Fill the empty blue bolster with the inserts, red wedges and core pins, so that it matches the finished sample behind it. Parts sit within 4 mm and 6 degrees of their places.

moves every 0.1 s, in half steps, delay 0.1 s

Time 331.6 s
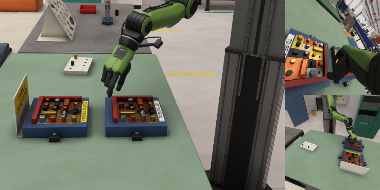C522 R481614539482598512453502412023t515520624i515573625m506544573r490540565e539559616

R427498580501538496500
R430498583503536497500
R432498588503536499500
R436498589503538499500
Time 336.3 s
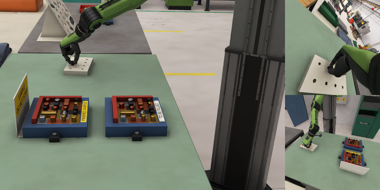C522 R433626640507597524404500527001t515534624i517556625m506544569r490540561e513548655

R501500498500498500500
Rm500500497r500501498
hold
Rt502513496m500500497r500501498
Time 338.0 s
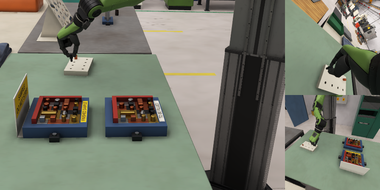C522 R436611616508597524401505512002t515534624i517556625m506545563r490543555e513548648

R522502415495466496500
R524502415496464499500t503513496i501486495
R529502415496464499500
R531500415496466499500
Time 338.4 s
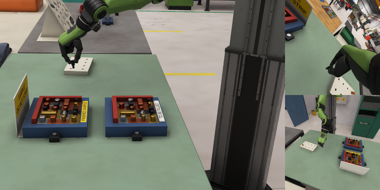C522 R440612598504597523401508485002t515534624i517556625m506545563r490543555e516551641

R534500419496468499500
R536500419496466501500
R537500420497466501500
R543502422497468501500
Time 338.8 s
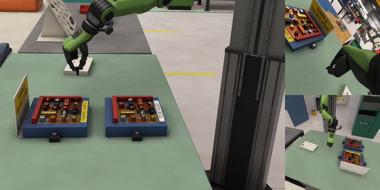C522 R447611580499598521409508460002t516534624i516556626m507545563r490543555e520553634

R546502421497468501500
R547500423497468501500
R548500426497470501500
R552500427497470503500
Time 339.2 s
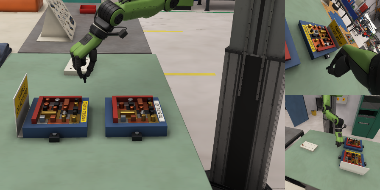C522 R457612563493598519421506438002t516534624i516556626m507545563r490543555e525555626

R556500429499468504500
R557500431499470504500
R559500432499470504500
R560502434499470504500t501514496
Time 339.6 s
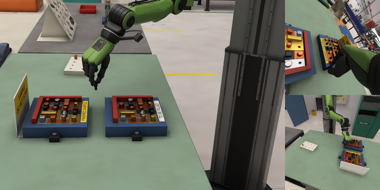C522 R468612547486598515438504422002t516534624i516556626m507545563r490543555e531556619

R564502436499470504500
R566502441499472502500
R566502447501472503500
R555512454501476503500
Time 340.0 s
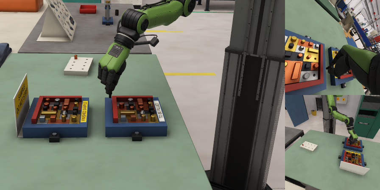C522 R481612534481597511457502410002t516534624i516556626m507545563r490543555e539557612

R539522463499482504500
R521522476
R508516490497496501500
R503508497
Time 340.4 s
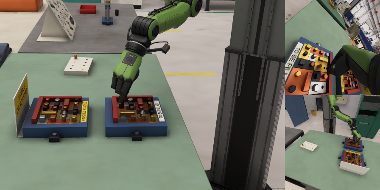C522 R489616526477597508470501405002t516534624i516556626m507545563r490543555e543556607

hold
Rt500513495
hold
hold
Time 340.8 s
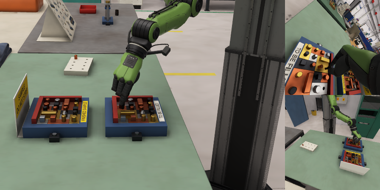C522 R490617525477597507471500404002t516534624i516556626m507545563r490543555e543556607

hold
R500500500
hold
hold
hold
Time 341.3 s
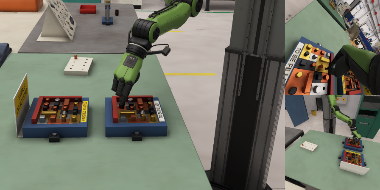C522 R490617525477597507471500404002t515534624i516556626m507545563r490543555e543556607

hold
R497500497
hold
R496502499
R499506502
R500508500
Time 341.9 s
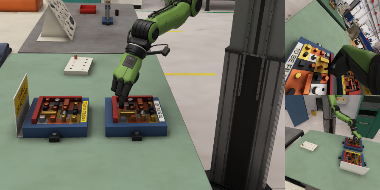C522 R489617525477597507470500404002t515534624i516556626m507545563r490543555e543556606

R500508500
R500506500
R502508501
R500508500
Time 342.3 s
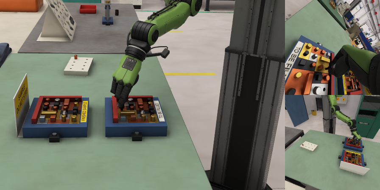C522 R489619525477597507470500404002t515534624i516556626m507545563r490543555e542555606

R500506500
hold
hold
R500500500
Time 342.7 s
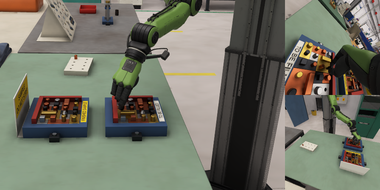C522 R489620525477597507470500404001t515534624i516556626m507545563r490543555e542555606

hold
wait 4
R501500503
hold
hold
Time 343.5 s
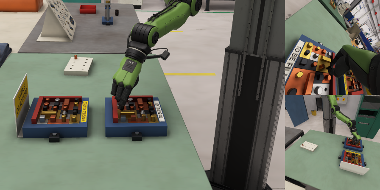C522 R489620525477597507470500404002t515534624i516556626m507545563r490543555e542555606

R500500500
hold
R500504500t501506498i502492497
R500512500t501500500i500500501
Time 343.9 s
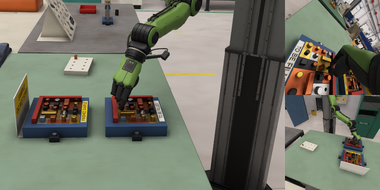C522 R489620525477597507470500404002t515534624i516556626m507545563r490543555e542555606

R500512500t500499500i500502500
R502506501t499497500i499502500
Rt499497500i499502499
R500500500
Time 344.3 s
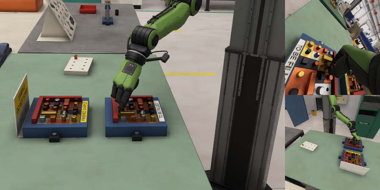C522 R489622525477597507471500404005t515532624i516558626m507545563r490543555e542555605

R498492499i500502500
R498482499
R500474500t500501500i499504500m500500502r500499502
R502470501m500499505r500499505
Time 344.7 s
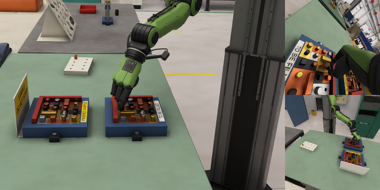C522 R489620525477597507470500404007t515530624i516560626m507545563r490543556e542555606

R501472503m500497506r500499506
R499482502t500500501m500499506r500499505
R498490499r500499505
Ri500499500m500501504r500499504
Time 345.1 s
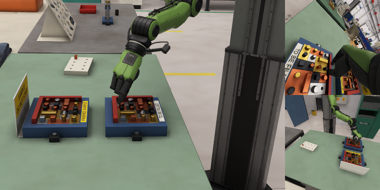C522 R489615525476597508470500404007t515531624i515564626m507543569r490541562e543556607

Rr500499503
hold
Rm499500502r500500501
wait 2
Rm500500501 B500500496
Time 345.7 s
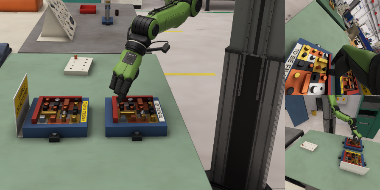C522 R489614525476597508470500405007t515531625i515563626m506543574r490540566e543556607

B500500483
B500500465
R499500504500502500500 B500500450
B500500440
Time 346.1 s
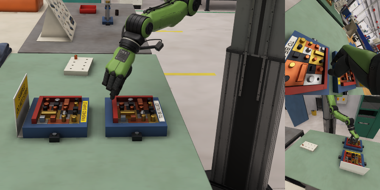C522 R481614534477597509464500407007t515531625i515563626m506543574r490540566e541556611

B500500436
R502500501 B500500439
B500500447
B500500460
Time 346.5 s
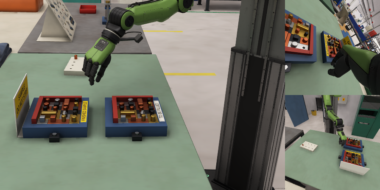C522 R464614562480597513446500416007t515531625i515563626m506543574r490540566e537556626

R501498498500500500500 B500500477
hold
R499500496
hold
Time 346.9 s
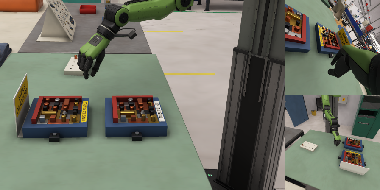C522 R460614571480597514441500419007t515531625i515563626m506543574r490540566e536556632

hold
hold
hold
R490500522501508498500t500494500i500506500
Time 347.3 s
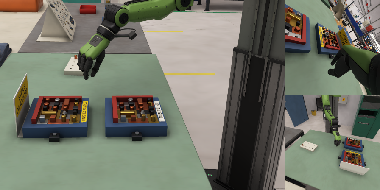C522 R460614571480597514442500419007t515531625i515563626m506543574r490540566e536556632

R479500548501516496500t500492500i500508500
R462500569501522498500
R449500583497528501500
R447500594497530501500
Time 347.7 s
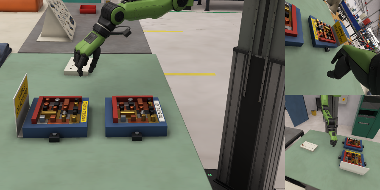C522 R454614582484597517431501427018t515524625i515570626m506543575r490540566e534557637

R452500597500530500500
R457500601501530498500
R461500603501532498500
R464500606500532500500
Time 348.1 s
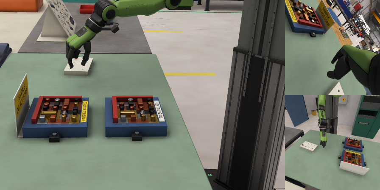C522 R444615603488597520416501445019t515523625i515570626m506543575r490540566e529557648

R468498605502530501500
R472498607502530501500
R475498606502532501500
R480500610502532501500
